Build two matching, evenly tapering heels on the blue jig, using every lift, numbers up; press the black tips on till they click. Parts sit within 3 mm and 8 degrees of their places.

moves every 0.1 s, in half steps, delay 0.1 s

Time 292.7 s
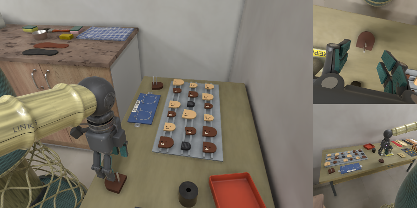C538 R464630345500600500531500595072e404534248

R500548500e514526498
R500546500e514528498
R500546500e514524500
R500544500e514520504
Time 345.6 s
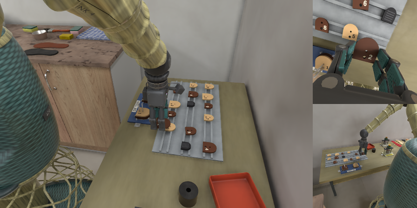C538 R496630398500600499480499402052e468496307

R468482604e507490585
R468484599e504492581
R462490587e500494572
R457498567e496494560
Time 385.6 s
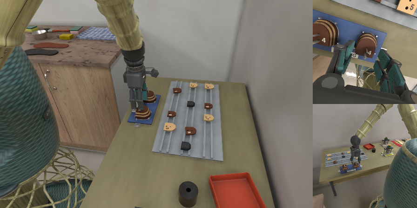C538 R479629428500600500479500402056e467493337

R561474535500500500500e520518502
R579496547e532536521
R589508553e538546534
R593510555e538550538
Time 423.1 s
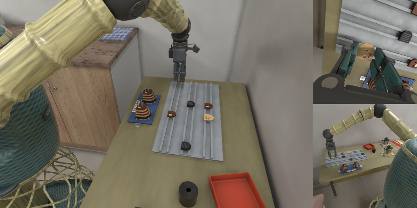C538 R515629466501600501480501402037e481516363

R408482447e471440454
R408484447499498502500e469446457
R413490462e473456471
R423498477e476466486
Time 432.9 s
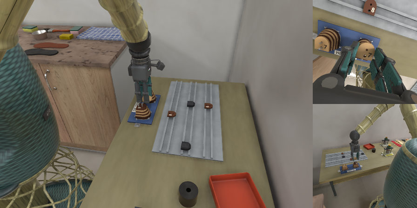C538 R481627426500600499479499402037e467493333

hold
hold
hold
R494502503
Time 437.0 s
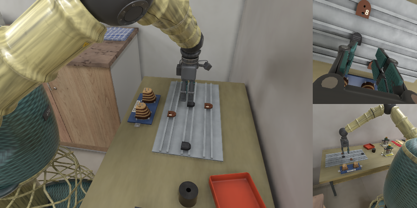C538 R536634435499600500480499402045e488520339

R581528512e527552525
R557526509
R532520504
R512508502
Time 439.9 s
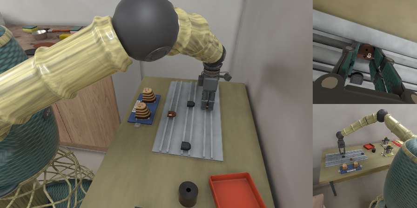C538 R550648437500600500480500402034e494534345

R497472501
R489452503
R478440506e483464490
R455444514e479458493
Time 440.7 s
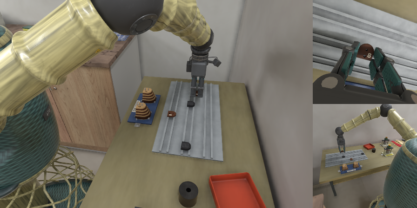C538 R533632442501600500480500402034e485517345

R403484528e471460514
R403484528e470462515
R402484529500498500500e468462519
R405484529e469464522
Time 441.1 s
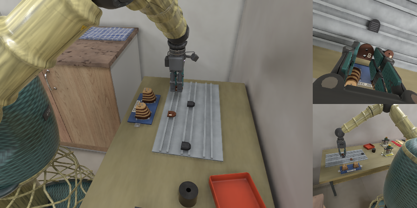C538 R512628447501600500480500402034e478508348

R406486527e469468522
R415494523501500503500
R430502518
R451506513
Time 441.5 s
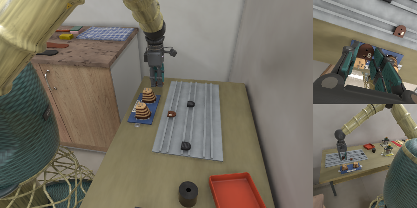C538 R492626453500600500481500402034e472501354

R468506507
R485504503
hold
hold
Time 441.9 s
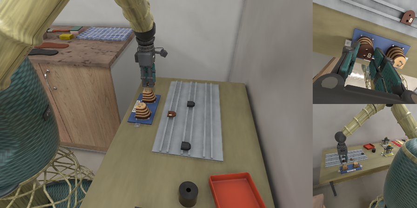C538 R486627454500600500480500402034e470500356

hold
R495502501
R489504503e502502504
R484508504
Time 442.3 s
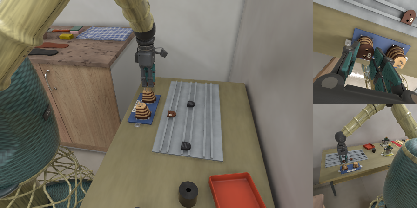C538 R485627454500600500481500402034e471500356

R479510504
R484512504
R489512503
R496514500
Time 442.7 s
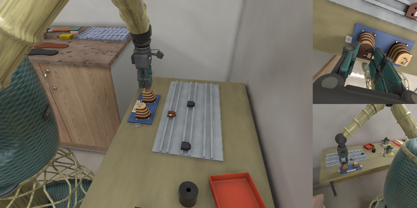C538 R481630455500600500481500402034e470500358

R500512500
R500510500
R500510500
R500512500
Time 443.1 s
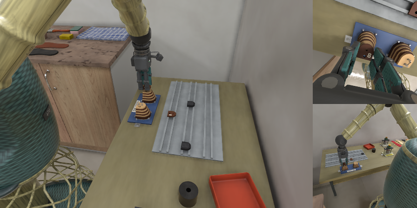C538 R481632455500600500481500402034e470501359

R500512500
R500512500e506508501
R500510500
hold
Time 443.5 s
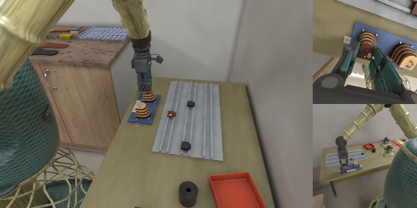C538 R481635455500600500480500402034e471503360

hold
hold
R500500500500500500511
hold
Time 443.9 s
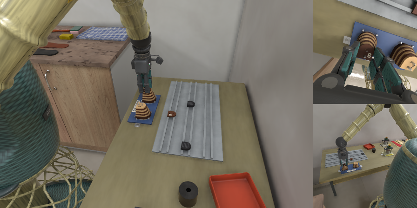C538 R482635455500600500480500402035e471503360

hold
hold
R500496500
R500486500
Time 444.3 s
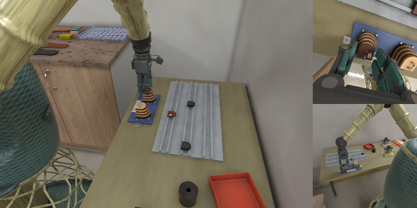C538 R482635455500600500480500402045e471502360

R503472495
R516466479
R532468461e506492448
R550484441e516500436
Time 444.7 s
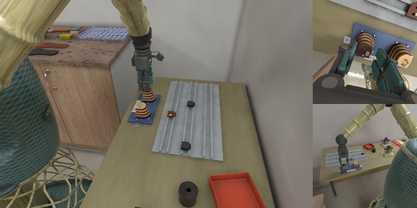C538 R485628451500600500481500402045e471500353

R563504426e521508431
R569516420e523514432
R569522420500502500500e522518434
R560532431e522520450
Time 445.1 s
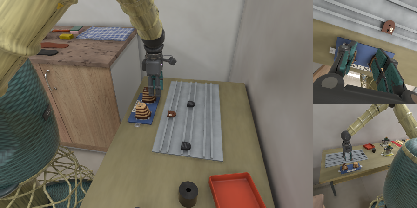C538 R498630436500600500480500402045e476503338

R548542444e521522468
R532538465e516520484
R518528480e510514494
R508514491e504506500
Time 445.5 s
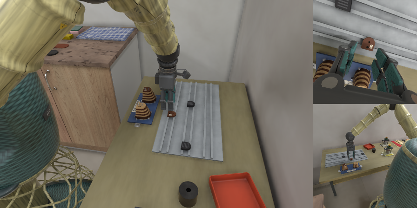C538 R508639425500600501480500402045e480507333

Re501500503
hold
hold
R500510500
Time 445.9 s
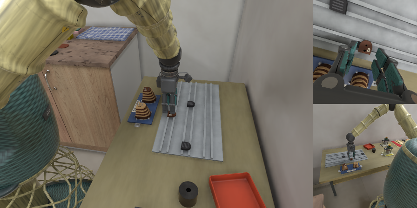C538 R508640424500600500480500402045e480507333

R500520500
R502526501
R501526503e510514510
R499522502e509514508
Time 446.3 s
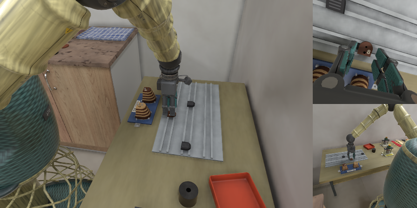C538 R508644424500600500480500402045e481510335

R500516500e505508507
R500510500e502504504
R500504500500500500485e502502501
hold
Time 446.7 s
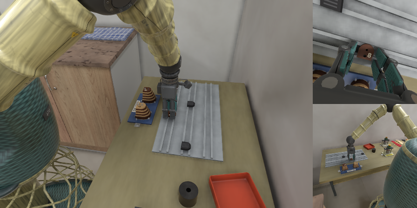C538 R508648424500600500480500402044e482511336

hold
hold
hold
R502500501500500500495
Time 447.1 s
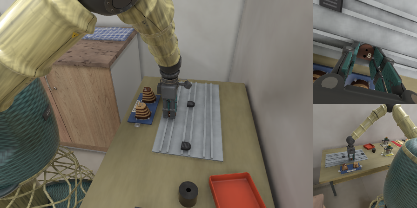C538 R508648424500600500480500402034e482511336

hold
R500500500
hold
R498496499
R500486500
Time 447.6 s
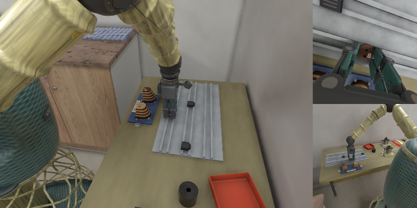C538 R509647424500600500480500402034e482511336

R500470500e491488488
R498448499e484478479
R496428500e477468475
R478424501e470462476
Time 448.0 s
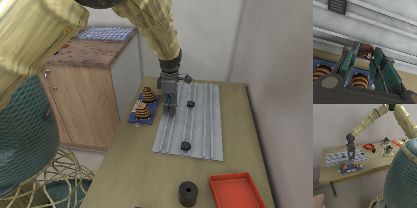C538 R508634424500600500480500402034e479506332

R458434501e468460479
R433454501e465458489
R411474502e463460500
R407494505e469468510
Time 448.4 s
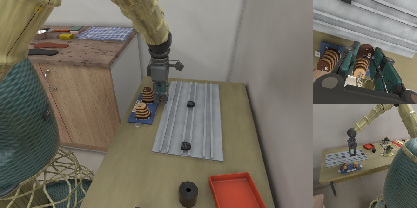C538 R494626424500600500480500402034e471496329

R421502505e475476516
R443508507e487486515
R465508505e493494512
R484506504e499498506
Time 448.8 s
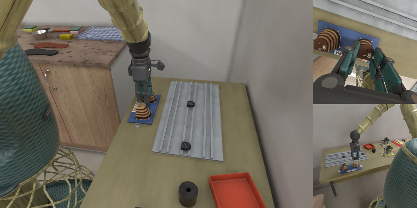C538 R481627425500600500480500402034e466492333

hold
hold
hold
R495502501
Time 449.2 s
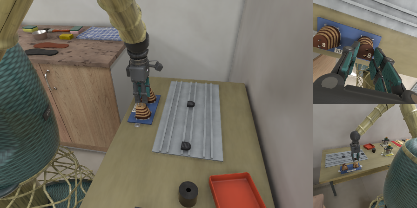C538 R481627426500600500480500402034e467492333

R487504502
R482508503
R479510504
R484512504
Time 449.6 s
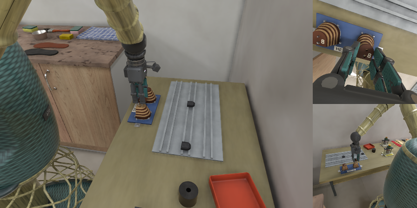C538 R477629426500600500480500402034e465492336

R492512502
R497514501
R499512502
R499510502e507506504
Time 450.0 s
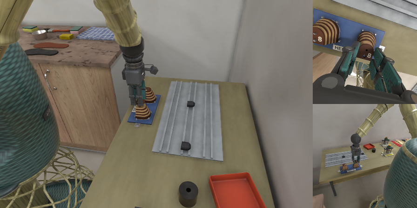C538 R476632427500600500480500402034e466492338

R500510500e505506503
R500510500e504504505
R500510500e503504506
R500510500e503502506
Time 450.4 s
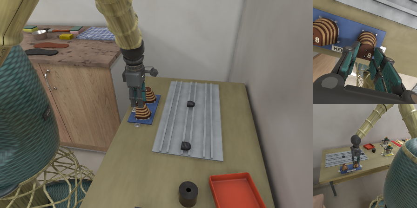C538 R476634427500600500480500402034e467493339

R500510500e501504505
Re501502503
hold
hold
hold
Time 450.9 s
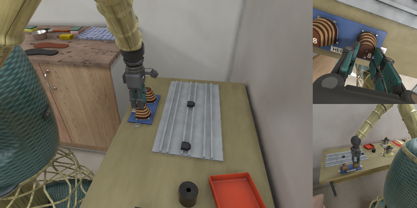C538 R476635427500600500480500402034e467494339

R500502500500500500511
hold
hold
hold
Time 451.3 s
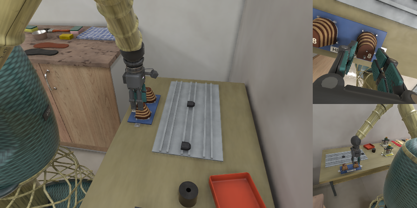C538 R476636427500600500480500402045e467494340

R500492500
R500482500
R510470503
R526462508e501500478
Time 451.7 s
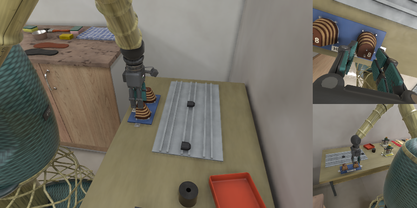C538 R477632427500600500480500402045e466492338

R546470512e513512482
R569490516e526526494
R588506520e536536505
R595512524e540542511
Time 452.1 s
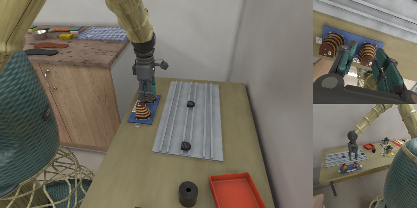C538 R494629431499600500480500402045e472498336

R596512525e538544515
R595512524e534544517
R595516522e533546519
R595520522e534548522
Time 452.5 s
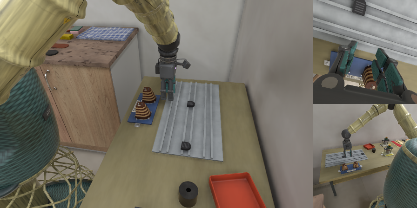C538 R515632436499600500480500402045e480508339

R587524522e533548523
R572530518e528546523
R554530515e520538521
R533524510e514528515
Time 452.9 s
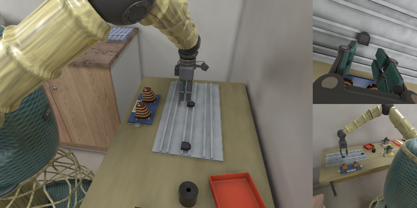C538 R530638440499600500480500402045e487519344

R518514505e507514508
R505506503e502504504
Re499498502
hold
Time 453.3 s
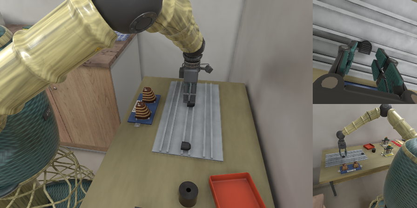C538 R531640440500600500480500402045e488521345

hold
R500510500
R500520500
R500526500
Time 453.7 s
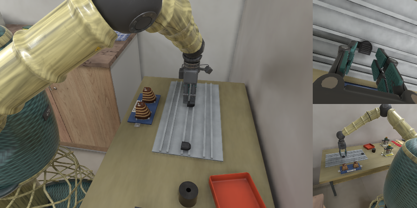C538 R531643440500600500480500402045e488522346

R500526500e507514504
R500522500e507514504
R500516500e505510503
R500510500e502504504
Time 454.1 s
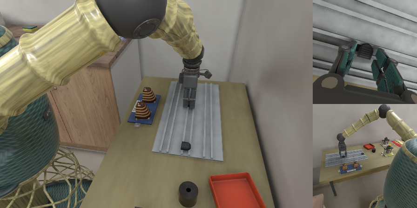C538 R531647440500600500480500402045e489524347

R500504500499500497483e501502503
hold
R500500500500500500500
hold
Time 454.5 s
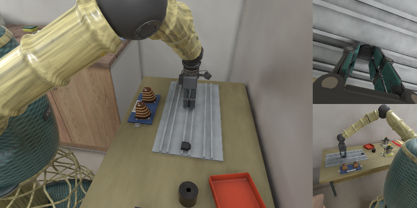C538 R531648440501600500480500402031e489525347

hold
hold
R500500500500500500496
hold
hold
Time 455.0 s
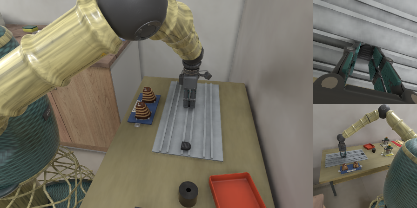C538 R531648440501600500480500402031e489525347

R500486500500500500490
R499468502
R494444503
R483430506e479462488
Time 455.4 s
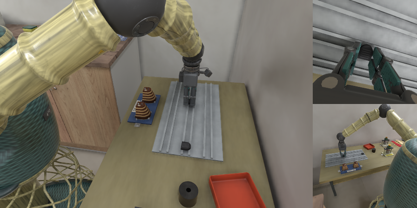C538 R531641441501600500480500402030e487521346

R455434514e474456492
R428450521e470454504
R411466530e466454515
R401476533e467458522
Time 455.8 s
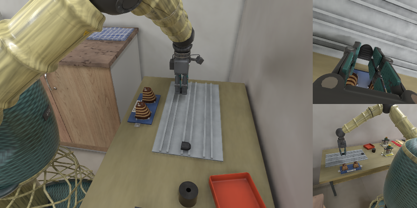C538 R514629446501600500480500402030e481510346

R398480534e465460526
R398482534e464462528
R407490530e469470526
R423500523e477478524
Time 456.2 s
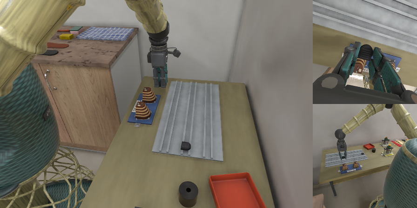C538 R495626452501600500480500402030e473502353

R444506517e485488519
R463508509e490494513
R482504503500498500500e497498505
hold
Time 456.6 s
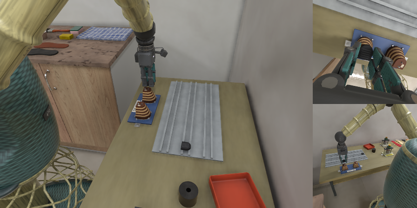C538 R486627454501600500481500402029e470500356

R500500500
hold
hold
R495502501
R489504503
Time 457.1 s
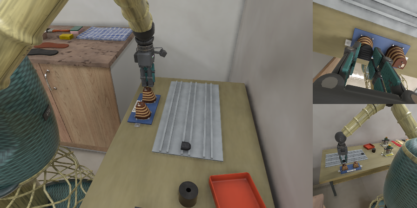C538 R485627454501600500481500402029e470500356

R485508503
R482510503501500498500
R485512503
R490514501500500500504
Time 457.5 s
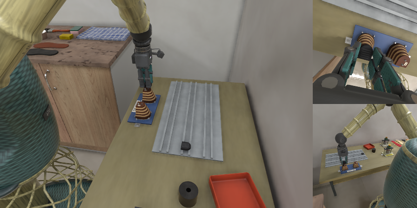C538 R482629455502600500480500402030e468499358

R496514500
R500512500
R500510500
R500510500
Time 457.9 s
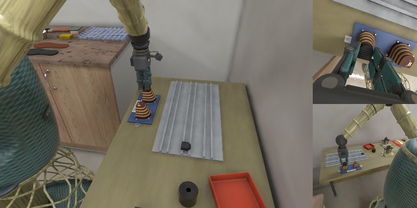C538 R481632455501600500480500402031e469500360

R500508500500500500490
R500508500
hold
hold
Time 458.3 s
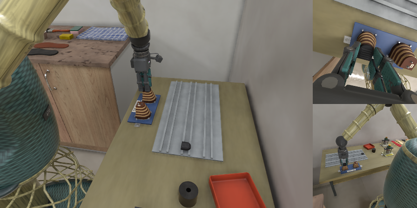C538 R481633455501600500480500402032e469500360

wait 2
R500510500e506508501
R500516500e507510504
R500524500e507510508
R500532500e507512511
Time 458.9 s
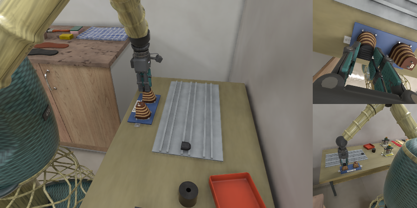C538 R481634455502600500480500402032e470501361

R500538500e508516514
R500542500e510518515
R500544500
R500542500
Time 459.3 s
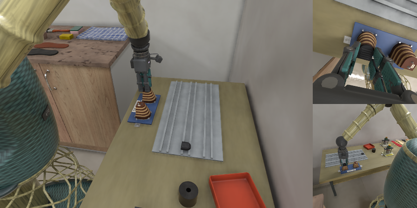C538 R481634455502600500480500402032e470501361

R500534500
R501524498
R500512500
R500502500
